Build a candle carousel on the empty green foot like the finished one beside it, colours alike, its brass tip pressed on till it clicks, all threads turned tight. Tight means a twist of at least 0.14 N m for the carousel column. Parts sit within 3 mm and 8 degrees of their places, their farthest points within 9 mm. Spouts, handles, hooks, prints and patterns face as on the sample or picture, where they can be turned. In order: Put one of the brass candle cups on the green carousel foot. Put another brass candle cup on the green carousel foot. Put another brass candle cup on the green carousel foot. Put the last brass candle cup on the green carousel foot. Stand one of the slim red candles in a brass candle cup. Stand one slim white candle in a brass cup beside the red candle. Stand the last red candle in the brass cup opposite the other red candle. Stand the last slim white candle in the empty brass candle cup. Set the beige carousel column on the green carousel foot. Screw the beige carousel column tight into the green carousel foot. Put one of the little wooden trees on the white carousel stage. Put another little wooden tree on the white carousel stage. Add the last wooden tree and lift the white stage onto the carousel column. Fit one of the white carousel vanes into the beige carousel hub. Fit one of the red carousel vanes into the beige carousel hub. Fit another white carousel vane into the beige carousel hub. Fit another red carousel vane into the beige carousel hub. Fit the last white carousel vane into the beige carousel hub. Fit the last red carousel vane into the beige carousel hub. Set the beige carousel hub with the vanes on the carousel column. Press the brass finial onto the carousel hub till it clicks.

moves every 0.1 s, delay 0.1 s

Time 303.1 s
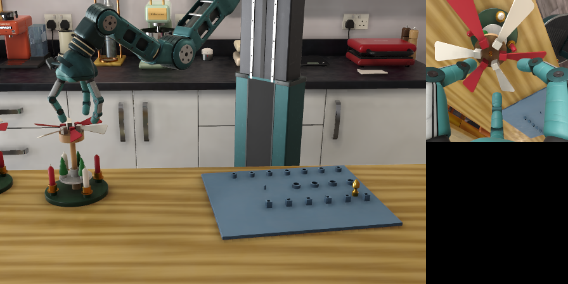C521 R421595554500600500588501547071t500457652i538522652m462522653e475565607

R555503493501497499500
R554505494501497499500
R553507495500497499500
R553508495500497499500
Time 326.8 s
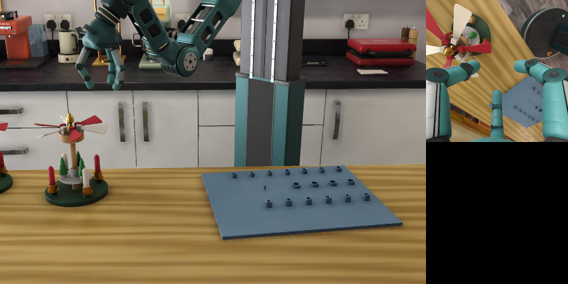C521 R431579574500600500593500537060t500462653i533519653m467519653e477571611

hold
hold
hold
hold
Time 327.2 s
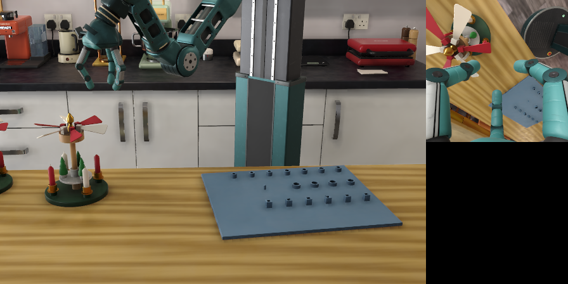C521 R431579574500600500593500537060t500462653i533519653m467519653e477571611

done
